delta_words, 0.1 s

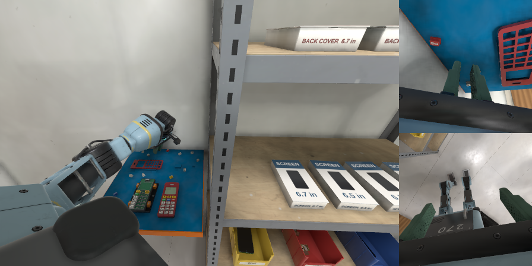R 223 189 -38, 0 100 -1, 78 0 -63, 110. L -220 512 665, -34 92 20, -54 -2 -84, 18. Base. Head 39 32. Camera 546, 0 52 85, 100 0 0

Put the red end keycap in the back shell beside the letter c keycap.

R right 0 L right 9 up 2 away 3 tipaway 2 cw 18 tipleft 2 B500500500
